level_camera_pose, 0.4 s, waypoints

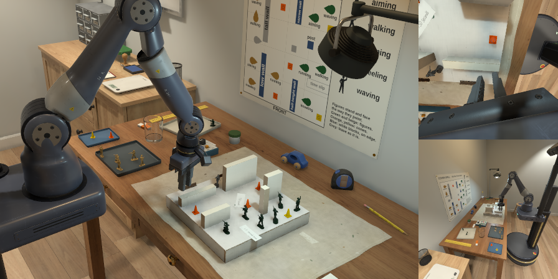R -61 753 1180, -8 99 10, -56 4 -83, 20. Base. Camera 861, 1 45 89, 100 -2 0
R485688545492599510444504417020 B500500500

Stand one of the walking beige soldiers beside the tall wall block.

R470688570495600507503507400020
